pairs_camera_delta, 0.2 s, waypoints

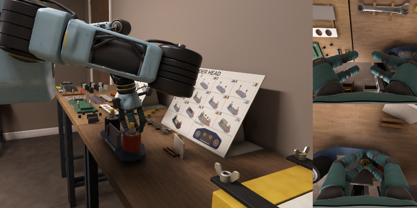R -75 86 813, 13 94 32, 55 19 -81, 7, tips 19 -11 131, 19 11 131, -19 12 131, -19 -11 132. L -153 -104 1061, -2 98 21, 48 19 -86, 24, tips 19 20 109, 19 -20 109, -19 -19 109, -19 20 109. Base. Camera 334, 3 -98 -21

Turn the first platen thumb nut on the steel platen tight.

R: position x=-9 y=-2 z=+5 rotation rx=+3.4 ry=-37.2 rz=-9.9 grip=-1 thumb thumb_x=+0 thumb_y=+0 thumb_z=+0 index index_x=+0 index_y=+0 index_z=+0 middle middle_x=+0 middle_y=-1 middle_z=+0 ring ring_x=+0 ring_y=+0 ring_z=+0 | L: position x=+0 y=+0 z=+0 rotation rx=+0.1 ry=+0.0 rz=+0.0 grip=+1 thumb thumb_x=+0 thumb_y=+0 thumb_z=+0 index index_x=+0 index_y=+0 index_z=+0 middle middle_x=+0 middle_y=+0 middle_z=+0 ring ring_x=+0 ring_y=+0 ring_z=+0
